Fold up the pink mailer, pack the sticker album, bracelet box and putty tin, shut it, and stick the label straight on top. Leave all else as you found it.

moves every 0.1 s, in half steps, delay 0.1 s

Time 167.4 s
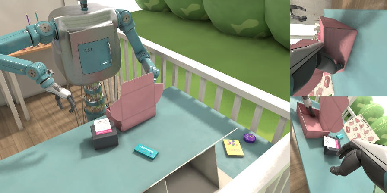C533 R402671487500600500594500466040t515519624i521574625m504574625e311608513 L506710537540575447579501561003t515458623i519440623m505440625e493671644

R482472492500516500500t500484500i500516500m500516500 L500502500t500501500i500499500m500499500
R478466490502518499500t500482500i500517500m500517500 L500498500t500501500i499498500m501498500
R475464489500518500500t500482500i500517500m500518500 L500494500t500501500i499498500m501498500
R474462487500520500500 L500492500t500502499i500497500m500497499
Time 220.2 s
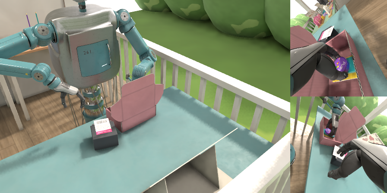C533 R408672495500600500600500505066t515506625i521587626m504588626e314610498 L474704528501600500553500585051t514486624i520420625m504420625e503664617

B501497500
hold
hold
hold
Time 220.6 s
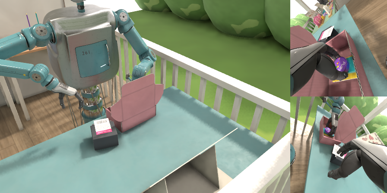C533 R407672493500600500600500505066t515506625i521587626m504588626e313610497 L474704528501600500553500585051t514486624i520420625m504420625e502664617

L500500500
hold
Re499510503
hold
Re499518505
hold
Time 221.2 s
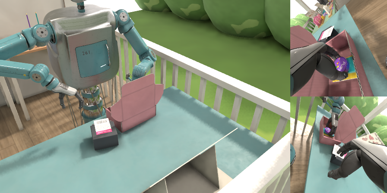C533 R407672493500600500600500505066t515506625i521587626m504588626e313611497 L474704528501600500553500585051t514486624i520420625m504420625e503664617

Re500524507
Re498526508
Re497532511
Re499542514
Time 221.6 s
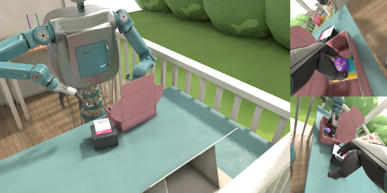C533 R407672493500600500600500505066t515506625i521587626m504588626e312615499 L474704528501600500553500585051t514486624i520420625m504420625e503664617

Re501550518
Re505558520
Re509570525
Re515578531
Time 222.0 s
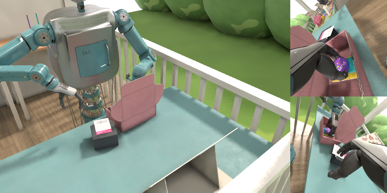C533 R407672493500600500600499505066t515506625i521587626m504588626e312626503 L474704528501600500553500585051t514486624i520420625m504420625e503664617

Re518564527
hold
hold
R502498499500500500500t501499500i500501500m500501500 Lt502482497i500511499m501506499
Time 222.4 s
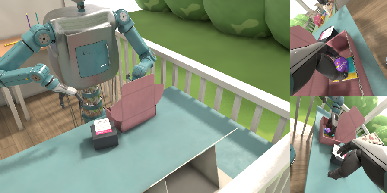C533 R407672493501600500600499505066t515506625i521587626m504588626e315638508 L474704528501600500552500585051t514486624i520420625m504420625e503664617

R513492495503500494500t501494500i500507500m500506500 Lt501491499i500505500m500503500
R526482490505498485500t500493500m500507500 Lt500501500i499500500m499500500
R541474483508498477500 Li500499500m500499500
R551466480509498472500 Lt500501500i500498500m500498500
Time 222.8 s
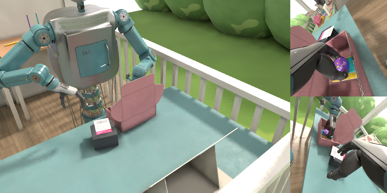C533 R410670492505600502600494505076t515502625i521592626m504592626e317639507 L474704528501600500553500585052t514487624i521419626m504419625e503664617

R554464478510498469500 Lt500501500i500498500m501498500
R556464477512498468500 Lt500503500i500497500m500497500
R556464477512498468500 L498502501t500510500i500492500m500492500
R556464477512498468500 L499504503500502500500t501514500i500487500m500487500
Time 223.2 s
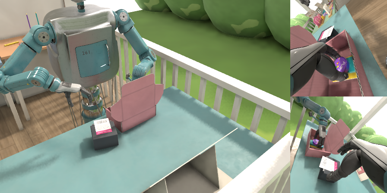C533 R422663488527596510596472505080t515499625i521594626m504594626e324645505 L474704528501600500553500585057t514489624i520417626m504416625e502664617

R556466477510498469500 L498506504t501517500i500484500m500484500
R556466477510498469500 L498506504500502500500t501516499i500485499m500484500
R556466477510498469500 L498506504500502500500
R554468478510498469500 L498506504500504500500
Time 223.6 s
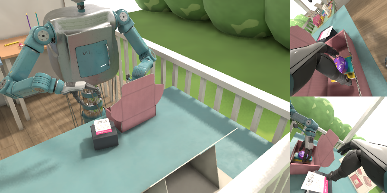C533 R435655483548586519587451504080t515499625i521594626m504594626e335652504 L473705529501600500554500584094t515508624i521398625m504399626e502664617

R551474485510498473500 L498506504
R548480491508500477500 L498506504501502502500
R547486498506500483500 L498506504501502502500
R548494507504500486500 L498506504500502500500
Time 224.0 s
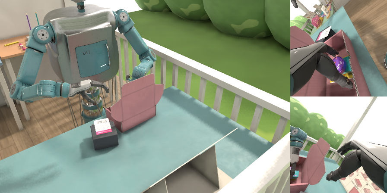C533 R447648480564573525575434501080t515499625i521594626m504594626e346657504 L473707530500600500555500583096t516512623i521396625m504394626e502664618

R547502514504500491500 L498506504500502500500
R547508522501500495500 L497508502500502500500
R545512527501502497500 L498512501
R543516531 L498516501
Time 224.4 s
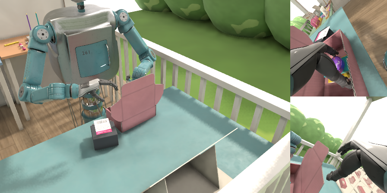C533 R458648483569567527570429499080t515499625i521594626m504594626e355661505 L472708530500600500557500582096t516512623i521396625m504394626e502664618

R541516532 L498518501
R539516528 L500518500
R532514523501502502500 L502518499
R524510518 L500516500
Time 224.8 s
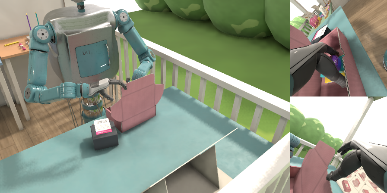C533 R467651489569567527570428499080t515499625i521594626m504594626e360663508 L472712530500600500557500582096t516512623i521396625m504394626e501665619

R515504510 L501516502
hold
Lm500498500
R499502498 Lm499497500
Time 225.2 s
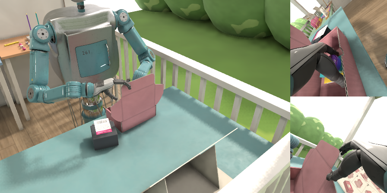C533 R470653492569567527570429498080t515499625i521594626m504594626e362664508 L472712530499600498557502582096t516512623i521396625m505395625e501665619

hold
Lm499497501
hold
Lm499496501
Lt499500500
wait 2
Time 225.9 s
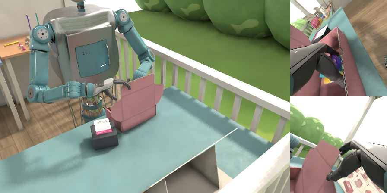C533 R470653492569567527570429498080t515499625i521594626m504594626e362664509 L472712530499600497557503582096t515512623i521396625m505395625e501665619

Lm498495500
Lt500500499
Lt500499499
Lm498494500
Lt500500501
hold
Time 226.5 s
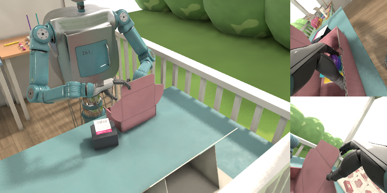C533 R470653492569567527570429498080t515499625i521594626m504594626e362664509 L472712530499600497557503582096t515511622i521396625m504395625e501665620

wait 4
Lt501501500
hold
R502502499499498498500 Lm499496501
R507510500497494490500
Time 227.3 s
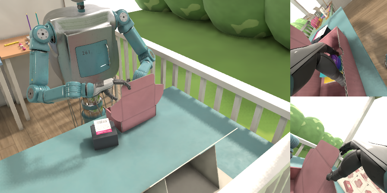C533 R470653492569567527570429498080t515499625i521594626m504594626e362664509 L472712530499600498557502582096t515512623i521396625m504393625e501665619

R512520505493488483500
R505516509485480478500 Lm499496500
R497506511479476475500
R493502511474476475500 Lt499500500
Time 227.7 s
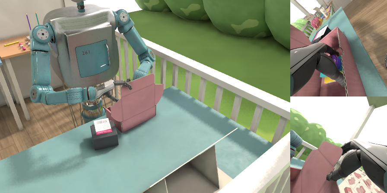C533 R472655494573561529562422509080t515499625i521594626m504594626e365666511 L472712530499600497557503582096t516513623i521396625m504393626e501665620

R492502514469476478500t500503500i500499500m500499500
R492504514465476483500t499508501i500496501m500498500 Lm499498500
R495504515463478487500t498513501i501492501m500496500
R497506515461478492500t496512501i501493501 Lt500499500
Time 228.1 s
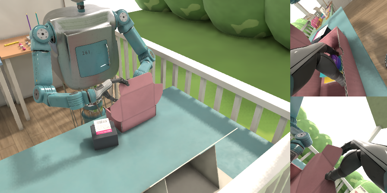C533 R469655497577556530545418535080t520499625i520594626m504594626e369666511 L472712530499600497557502582096t515513623i521396625m503391625e501665619

R498508517459478496500t494508500i501495500 Lm501500500
R500512516459480501500t494503500i501499500m500501500 Lm501501500
R502512515456480504500t493500500i502501500 Lm502502500
R504514516458482510500t493498500i502502500m500502500 Lt499499500
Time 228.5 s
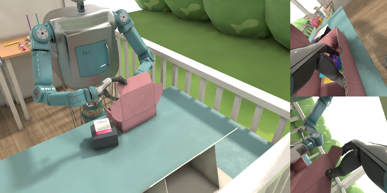C533 R468656500575561525535430562069t523506625i519590626m504591626e370663507 L472713530500600498556502583096t515512623i521396625m502390625e501665619

R506516515459484517500t492496500 Lm503503501
R507518512459486521500t492496499i502502500
R509518511460490527500t493495499m500501500 Li501498499m503504502
R509518508462496531500 Lm503505502
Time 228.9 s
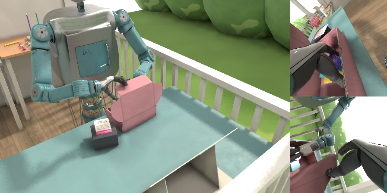C533 R468659503566574514533455583070t522507625i519592626m504593626e372658501 L472713530500600498556502583096t515512622i521396625m503391624e501665619

R510520506466500533500i502501500 Lm503505502
R512520505467504535500 Lt500498500m503506502
R512518505468506537500t496495500 Lt500497500i500495498m504506502
R513518502471510535500 Lm504507502
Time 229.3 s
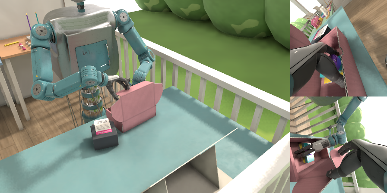C533 R470662504547588495539484591074t518505625i520594625m504593626e378651496 L472713529500600498556502583096t515512623i521398625m503391625e501665619

R512518500474514531500 Lt501497501
R508514498482512522500 Lt501497501i500496499m503507502
Rt500499499i500501500m500501500 Li500497499m503508502
hold
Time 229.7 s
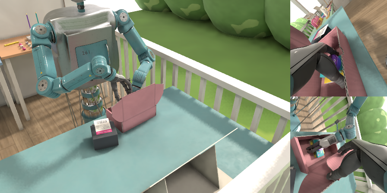C533 R471665504527594477546509588078t515500625i521594625m504594625e386645493 L472712529500600497556502583096t515509623i521397625m505391625e501665619

hold
Rt500499500 Lm502508501
Lm502508501
Lm501508501
Rm501499501
